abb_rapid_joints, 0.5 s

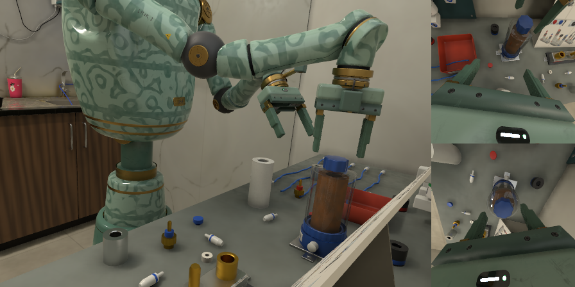R joints 57 -14 -4 51 46 -135 141, 576 -101 1016, -1 0 -100, 98 20 -1, 72. L joints 23 10 -38 113 43 -95 -139, 470 18 1017, 57 -37 -74, -55 -84 0, 95. Torso joints 448. Base. Camera 596 -728 1144, -40 89 -23, 90 43 8
T_ROB_R: MoveAbsJ [56.9,-13.9,-4.2,50.8,45.6,-134.9,141.1], vmax, fine, tool0;
T_ROB_R: g_MoveTo 72.0;
T_ROB_L: MoveAbsJ [23.1,10.4,-38.3,113.0,42.8,-95.0,-138.9], vmax, fine, tool0;
T_ROB_L: g_MoveTo 95.0;
Set_torso [447.6];
Set_base [0.0,0.0,0.0];

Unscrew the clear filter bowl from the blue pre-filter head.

T_ROB_R: MoveAbsJ [56.0,-12.4,-6.7,48.0,44.0,-128.1,137.7], vmax, fine, tool0;
